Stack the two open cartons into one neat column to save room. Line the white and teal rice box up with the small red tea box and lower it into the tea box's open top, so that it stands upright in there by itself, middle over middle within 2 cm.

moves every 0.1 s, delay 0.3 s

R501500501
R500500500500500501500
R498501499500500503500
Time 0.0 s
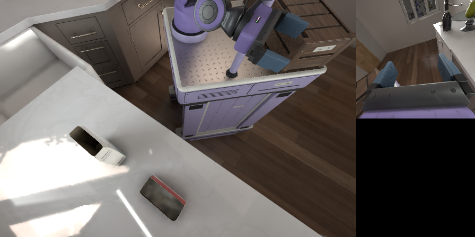C567 R564561319586507449448517416094e526471402

R493504497501499505500
R489507496501499508500
R484510494501499512500
R478513492502499515500
R472516490502498517500
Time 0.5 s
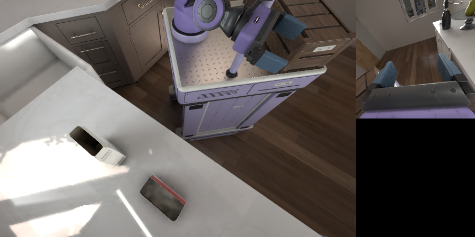C567 R561563318585512450448515416094e525471402

R468517488502498518500
R463517487503499519500
R456518485504500518500e500503489
R451516484505501515500e501505483
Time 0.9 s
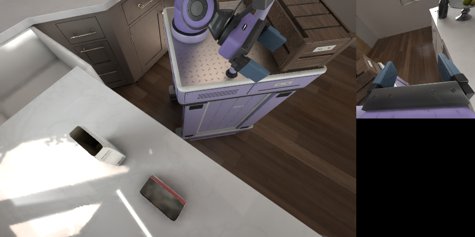C567 R551569314582533452448505415094e523471401

R448514483505502513500e499507479
R448511483504503509500e497508477
R447509483504503506500e495510473
R449507484504503504500e493511472
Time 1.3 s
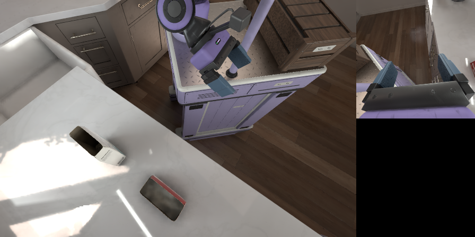C567 R531576307571554455448498415094e522473394

R447505484503503502500e491513470
R447503485502503501500e489514470
R448503485502503501500e486515471
R448503485e483517470
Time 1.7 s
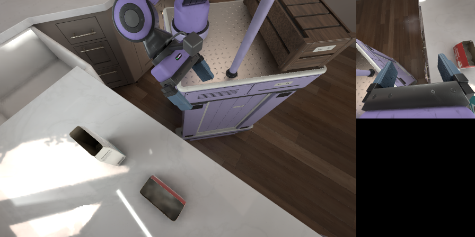C567 R507580300564563456444498417094e519478381

R447502486501502500500e480518470
R447501486e478519472
R447501486e475521473
R449501487e473522475
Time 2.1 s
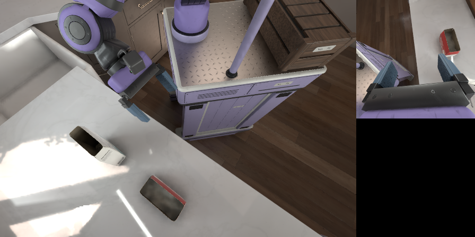C567 R484582293562565455442500419094e512486369

R446501487499501499500e469523476
R450500488e469523479
R450500489499500499500e467524481
R458500490498499499500e470522486
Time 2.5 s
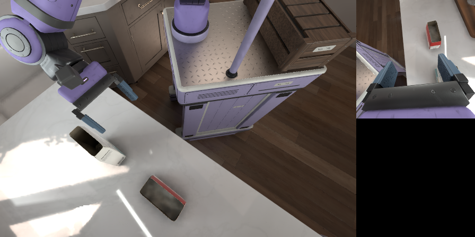C567 R460583287562564455441501419094e500495357

R466500493e474518490
R477499496e482513494
R486499498499500500500e489508496
R493499499
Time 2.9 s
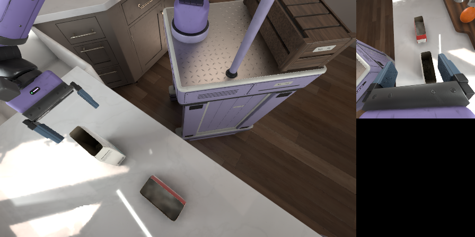C567 R439583282563562454441501419094e487505351

R498498499
hold
R501499501
hold
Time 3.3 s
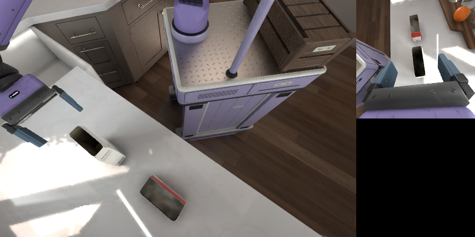C567 R433583280564562454441500419094e484507350

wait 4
R502498502
hold
hold
R501499501500500500484
R502502500
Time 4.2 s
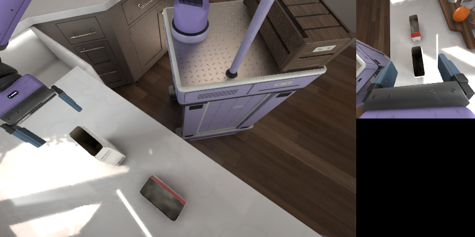C567 R433583281564562454441500419094e484507350

R503508500
R504517499501500502500
R504526499502500503500
R504535499503500504500e503515486
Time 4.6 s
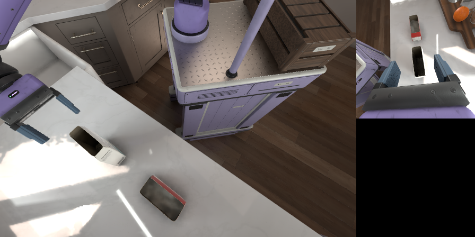C567 R434584281564562454441500419078e484507350

R503539500503500504500e502518484
R502535500e499517487
R501530501500500501492
R501520501
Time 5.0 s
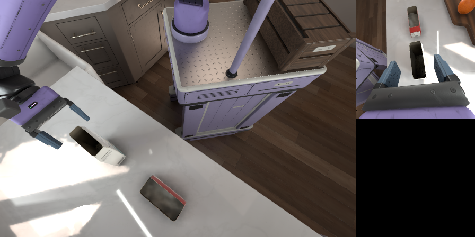C567 R435597280561566456441500419078e484513344

R501511501500500500488
R500505501
hold
hold
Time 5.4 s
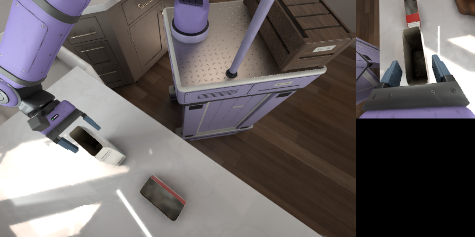C567 R435609280560567457441500419060e483518341

R501498501500500501487
hold
R501499501500500500500
hold
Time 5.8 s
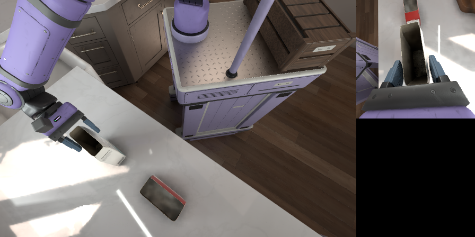C567 R435610280560567457441500419049e483518341

R501498500500500500497
hold
R501499501
hold
hold
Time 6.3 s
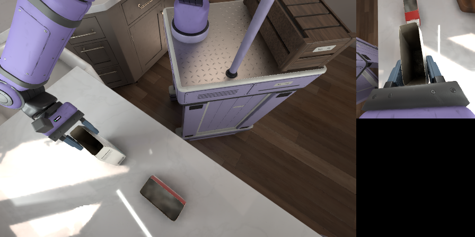C567 R435610280560568457441500419048e483518341

R501495501
R501489501
R501480501
R501473501e506489507
R503464500e509485509
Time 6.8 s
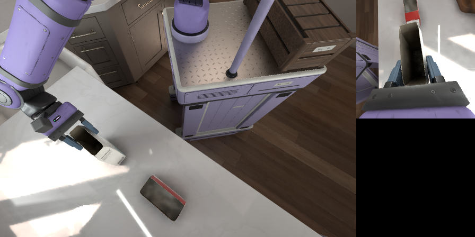C567 R435608280560568457441500419048e483517342

R508456498e511480512
R518457492e517479512
R530464485
R541475480
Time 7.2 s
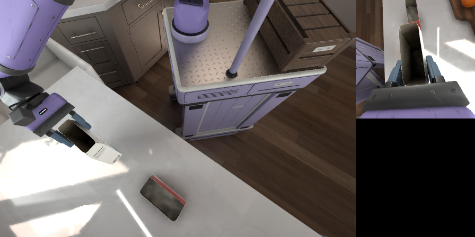C567 R436594279560568457441500419048e487510346

R546486478
R547495476e527496499
R549498475e527499496
R548500476e525500497
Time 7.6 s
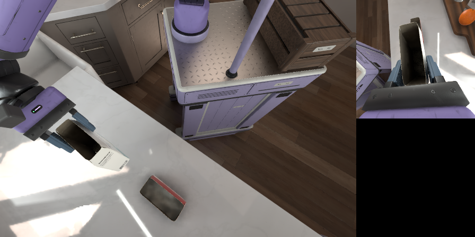C567 R452583271559568457441500419048e497503349

R548500476e523500498
R545500478e521501497
R542499480e519502497
R534499484500499500500
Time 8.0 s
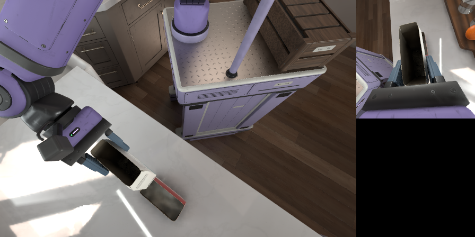C567 R473583259559568457441500419048e509503348

R527499487
R518499492
R511499496
R505498499
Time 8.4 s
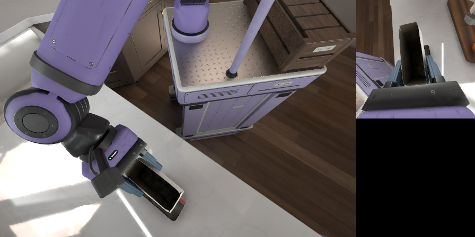C567 R487584252560568458442500419048e515504347

hold
R501498501
hold
hold
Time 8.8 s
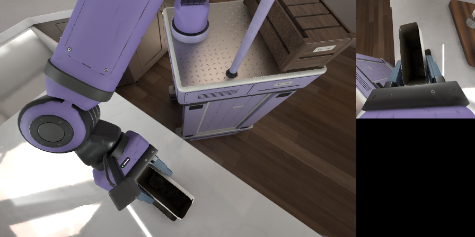C567 R491584250560568458442500419048e517504347

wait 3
R500499499
R498500497
R494502493
R492504490499501499500
R491506489
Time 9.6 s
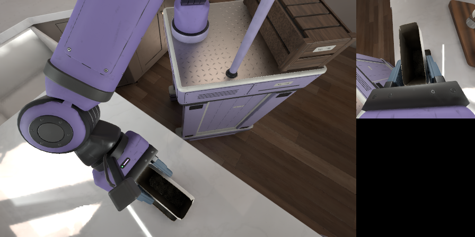C567 R490584249560568458442500418048e516505346

R492506490
R495506494
R498507498e501507494
R500506500
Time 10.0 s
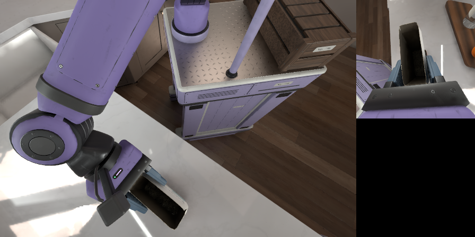C567 R487587244560567457441500419048e513510342

R501506501
R501505501
R501503501
R501501502
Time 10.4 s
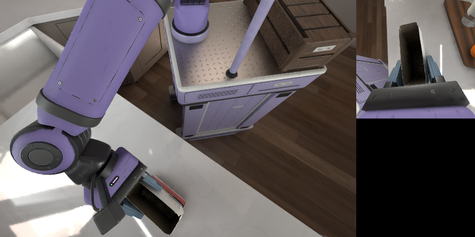C567 R485590243560567457441500419048e513512340

R501499502
hold
hold
R501501501
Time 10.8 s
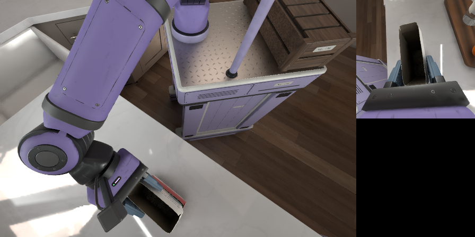C567 R485592243560567457441500419048e512513339

R501505501500500501500
R500511501
R501515501
R500520501
R501522501
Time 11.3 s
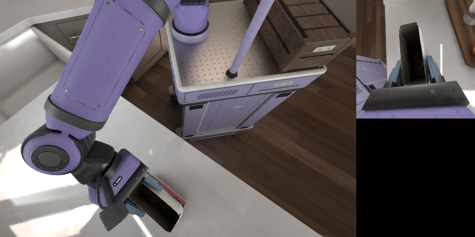C567 R485594243559568457442500419048e512514338

R501519501e501511492
R501516501
R501512501
R500508502
